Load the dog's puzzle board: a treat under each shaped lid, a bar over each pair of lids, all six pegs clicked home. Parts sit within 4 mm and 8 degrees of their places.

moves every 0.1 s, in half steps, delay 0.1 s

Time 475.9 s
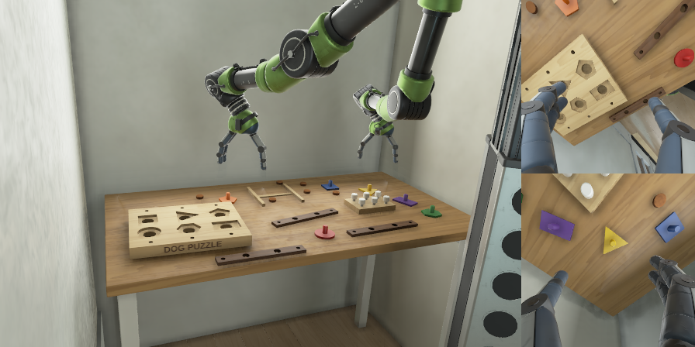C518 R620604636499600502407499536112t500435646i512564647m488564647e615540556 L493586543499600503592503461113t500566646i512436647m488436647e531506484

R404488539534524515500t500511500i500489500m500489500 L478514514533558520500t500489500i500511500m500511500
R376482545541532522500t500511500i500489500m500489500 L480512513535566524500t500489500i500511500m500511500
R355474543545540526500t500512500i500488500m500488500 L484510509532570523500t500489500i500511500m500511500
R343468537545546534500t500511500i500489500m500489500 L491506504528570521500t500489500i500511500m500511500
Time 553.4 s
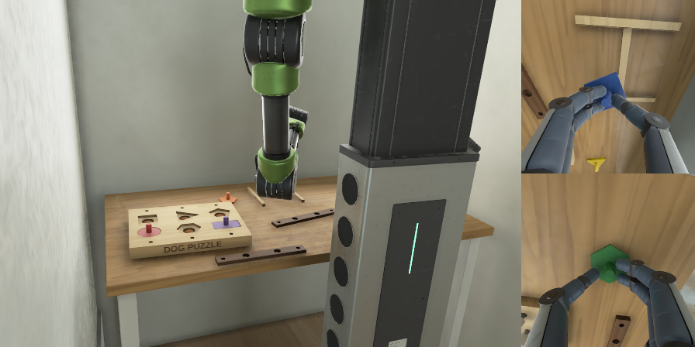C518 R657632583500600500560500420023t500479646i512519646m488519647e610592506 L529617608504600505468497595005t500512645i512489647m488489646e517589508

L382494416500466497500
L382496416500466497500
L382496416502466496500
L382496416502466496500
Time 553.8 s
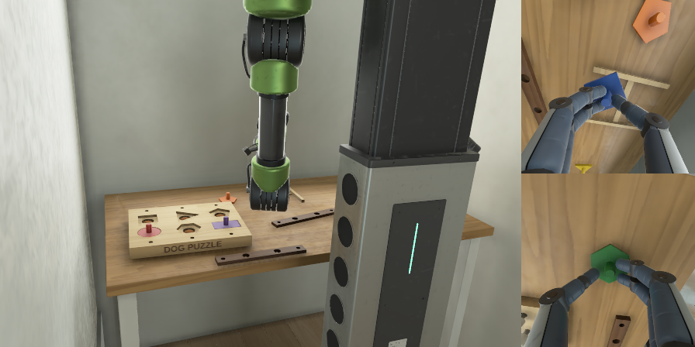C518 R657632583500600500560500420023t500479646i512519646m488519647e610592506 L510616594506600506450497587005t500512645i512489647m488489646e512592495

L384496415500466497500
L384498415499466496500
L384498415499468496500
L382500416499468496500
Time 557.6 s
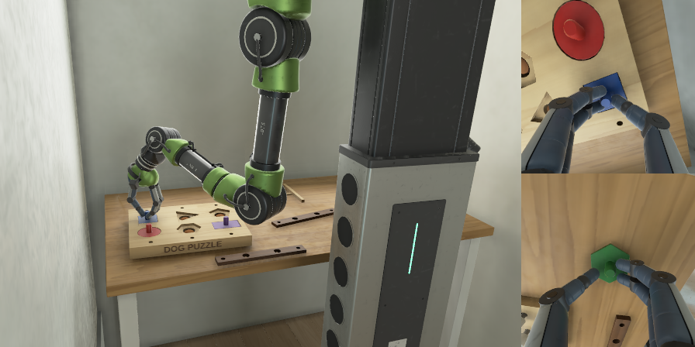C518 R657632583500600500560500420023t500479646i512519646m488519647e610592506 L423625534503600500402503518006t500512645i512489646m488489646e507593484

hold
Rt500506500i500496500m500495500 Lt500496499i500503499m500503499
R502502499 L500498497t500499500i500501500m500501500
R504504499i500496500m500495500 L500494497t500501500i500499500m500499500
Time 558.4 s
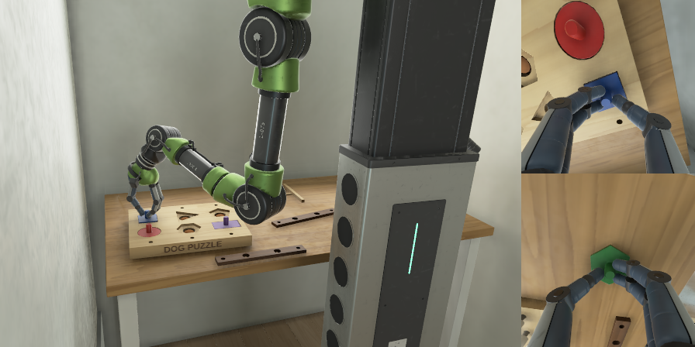C518 R657632583500600500560500420009t500487646i512514647m488513647e610592506 L423624534503600500402503518010t500514645i512487647m488487647e507593484

Rt500503499i500499500m500499500 L504444465500488503500m500497500
R502498499t500506497i500496498m500497498 L506440435501480502500
R502490499t500507497i500495498m500496498 L508446404501470502500t500501500
R500480500m500497498 L511458382498464501500
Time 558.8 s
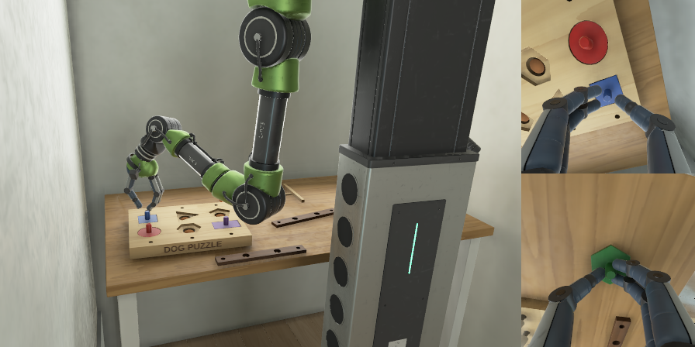C518 R657632583500600500560500420007t500489646i512515647m488511647e610592506 L424616530502600499401502512019t500518645i512482647m488482647e507593484

R493468500500498500500m500497499 L511472367498460501500
R479458506500492500500i500495499 L513486363498458501500
R452448513502484499500 L511496364500458503500
R423444520502474499500 L511504372500460503500
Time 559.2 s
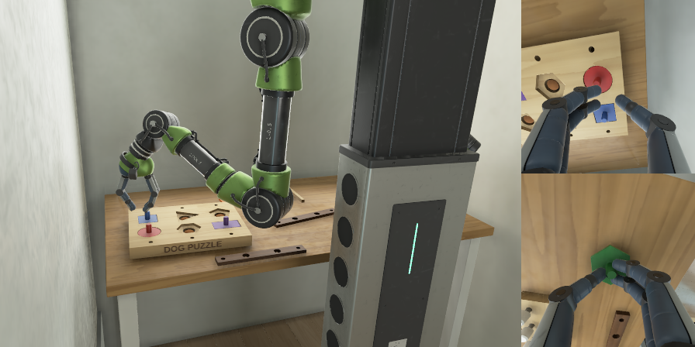C518 R656628583500600500561500420006t500490645i512514647m488511646e611592507 L425611510501600500400501491019t500519645i512482647m488482647e513593480

R395448524502466496500 L510510393498466501500
R378456524502462496500m500496498 L507514420498476501500
R367464522503460498500t500506498i500494498 L506516451498484501500
R362472519502460499500t500507497m500495498 L504516472
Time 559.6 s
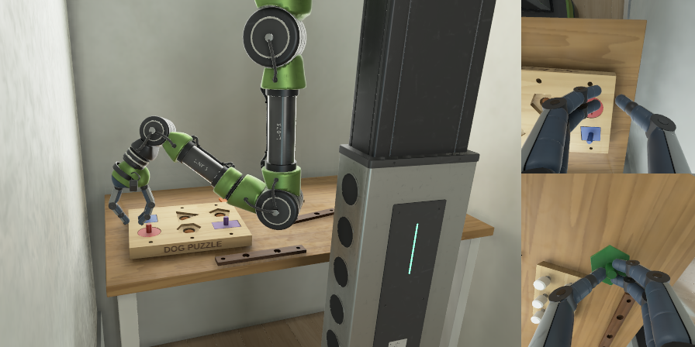C518 R642620587502600501573499432005t500490645i512514647m488511646e611592504 L427612492500600501404500472019t500519645i512482647m488482647e519593479

R359480515502460499500
R357484512503460498500
R356486508503460498500
R357488502503462498500 L500500497
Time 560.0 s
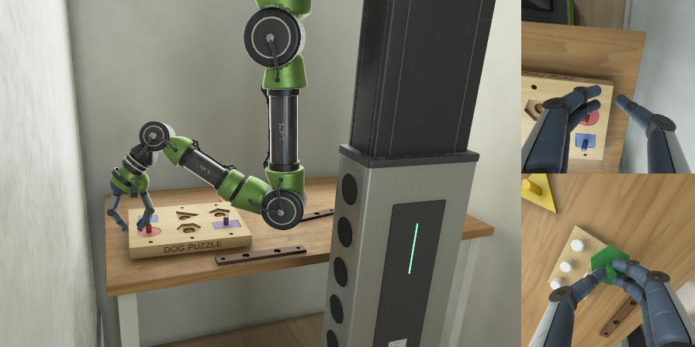C518 R619616590504600503586498449005t500490645i512515647m488510646e614592502 L427614489500600500405500468019t500519645i512482647m488482647e521592479

R356490498502462499500
R355492493502464499500
R356494488502464499500
R356494485502464499500
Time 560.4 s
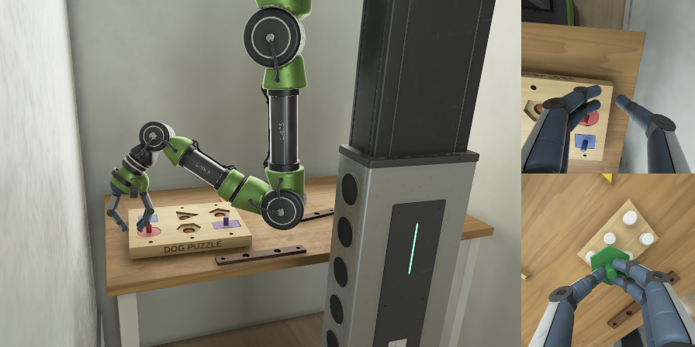C518 R596614591506600505595496469005t500490645i512515647m488510646e618592504 L427614488500600500405500468019t500519645i512482647m488482647e521592479

R357494482500466497500
R358494477500466497500
R358496471500466497500
R359496468500466497500
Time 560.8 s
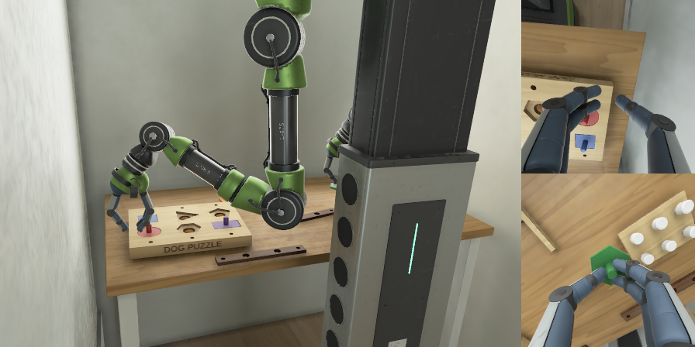C518 R573613588507599507599494488005t500490645i512515647m488510646e618593511 L427614488500600500405500468019t500519645i512482647m488482647e521592479

R361498464500466497500
R360498460499468498500
R364498455499468498500
R363498450499468498500 L504498499
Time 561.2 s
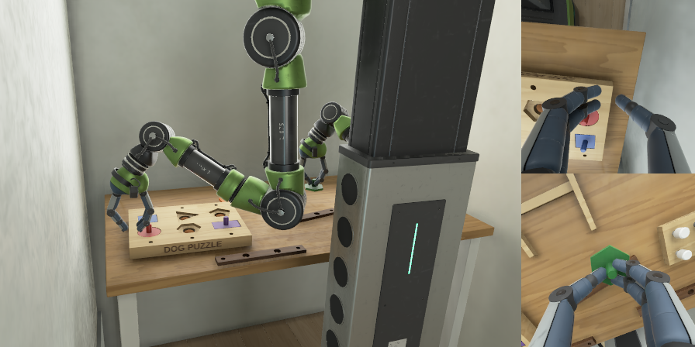C518 R550613583508599509599491507005t500490645i512515647m488510646e612593520 L427614488500600500405500468019t500519645i512482647m488482647e521592479

R365498446499468496500
R367500442499468496500
R369500438499468496500
R372500433499470496500
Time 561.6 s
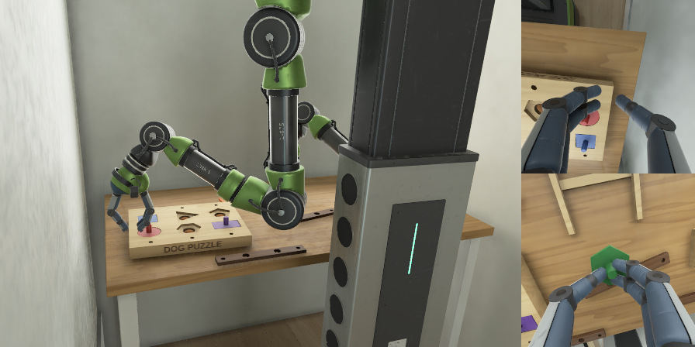C518 R528613575510599510596488524005t500490645i512515647m488510646e601591526 L427614488500600500405500468019t500519645i512482647m488482647e522592479

R376500431499470496500
R378500427499470496500
R380500423498468497500
R382500419498468497500
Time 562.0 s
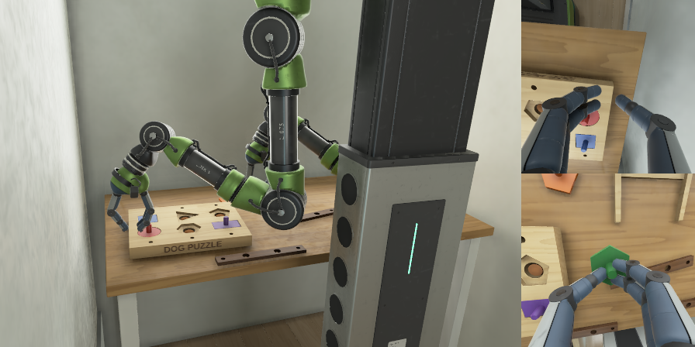C518 R507613565511599511590485540005t500490645i512515647m488510646e588587529 L427614488500600500405500468019t500519645i512482647m488482647e522592479

R386500415498470497500
R388502411499470496500
R392502406499470496500
R395504404499470496500
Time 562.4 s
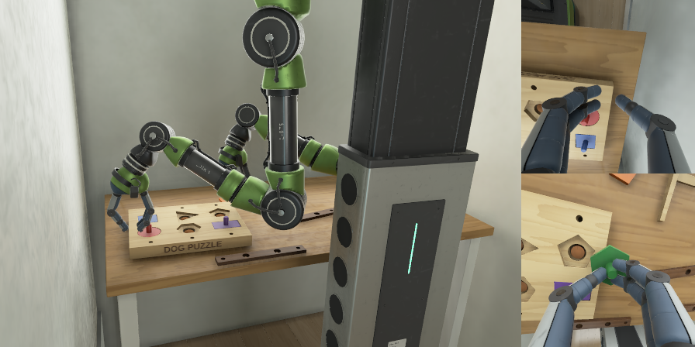C518 R487614551512598512581483556005t500490645i512515647m488510646e573581528 L427614488500600500405500468019t500519645i512482647m488482647e522592479

R397506400498470497500
R402508399498470497500
R408512397498470497500
R418516401499472496500
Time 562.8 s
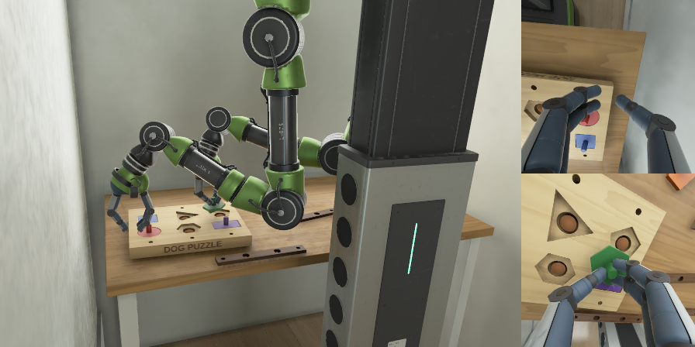C518 R470615536514598514570480569005t500490645i512515647m488510646e558571525 L427614488500600500405500468019t500519645i512482647m488482647e522592479

R437520420498478497500
R460522443499484498500
R479520468
R492518486
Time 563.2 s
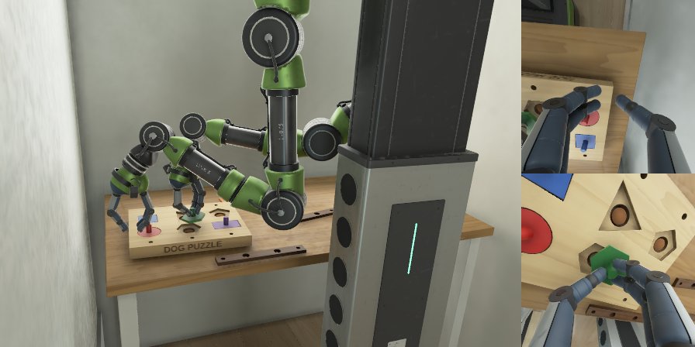C518 R458618522515598515559479578005t500490645i512515647m488510646e547561520 L427614488500600500405500468019t500519645i512482647m488482647e522592479

R501514494
hold
R502504499
hold
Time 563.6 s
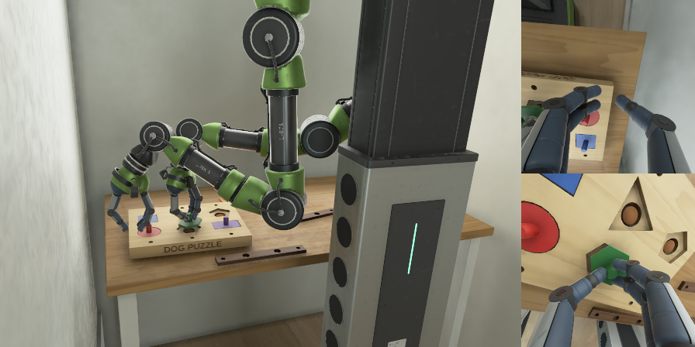C518 R457621520514598515558479579005t500490645i512515647m488510646e546560519 L427614489500600500405500468019t500519645i512482647m488482647e522592479

hold
hold
hold
R503498498506502501500
R502498493511506502500
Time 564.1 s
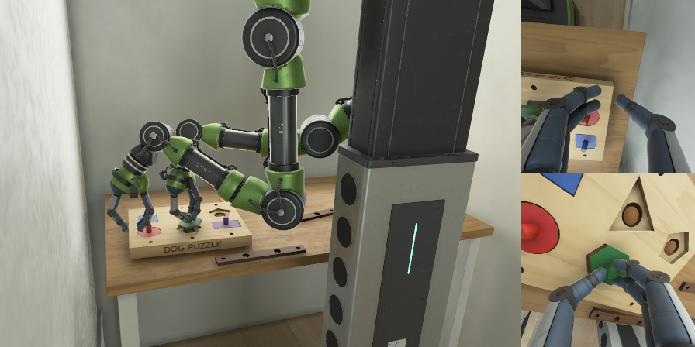C518 R457621520514598515558479579005t500490645i512515647m488510646e545560519 L427614488500600500405500468019t500519645i512482647m488482647e522592479

R500502490514508502500
R497508490
R497510490504504502500
R496508491500500503500
